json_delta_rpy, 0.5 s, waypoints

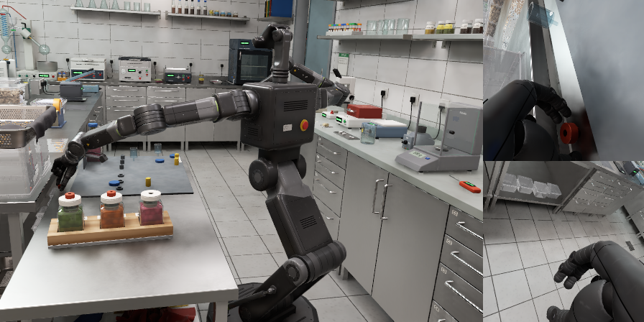R 397 -336 304, 0 0 -100, 97 25 0, 30, tips 15 25 125, 24 69 126, 6 69 125, -10 40 66, -21 39 60. L 449 719 20, 11 39 -91, -96 27 0, 44, tips 15 -17 124, 24 -76 126, 6 -76 126, -10 -40 66, -22 -39 60. Base. Camera -1177 1309 585, 70 -67 -26, -68 -73 5

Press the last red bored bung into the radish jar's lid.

{"right": {"position": {"x": 0.3, "y": 0.2, "z": -0.1}, "thumb": {"thumb_x": 0.2, "thumb_y": -0.3, "thumb_z": 0.5}, "index": {"index_x": 0.1, "index_y": 0.2, "index_z": 0.0}, "middle": {"middle_x": 0.0, "middle_y": 0.2, "middle_z": 0.1}, "ring": {"ring_x": -0.3, "ring_y": 0.8, "ring_z": -0.7}, "little": {"little_x": 0.3, "little_y": 0.0, "little_z": 0.0}}, "left": {"position": {"x": 0.1, "y": 0.0, "z": 0.1}, "grip": 0.25, "thumb": {"thumb_x": 0.1, "thumb_y": -9.4, "thumb_z": 0.0}, "index": {"index_x": 0.0, "index_y": 12.0, "index_z": 0.0}, "middle": {"middle_x": 0.0, "middle_y": 12.0, "middle_z": 0.0}, "ring": {"ring_x": 0.0, "ring_y": 0.0, "ring_z": -0.4}, "little": {"little_x": 0.2, "little_y": 0.0, "little_z": 0.1}}, "base": {"forward": 0.2, "left": 0.0, "turn_left": 0.0}}
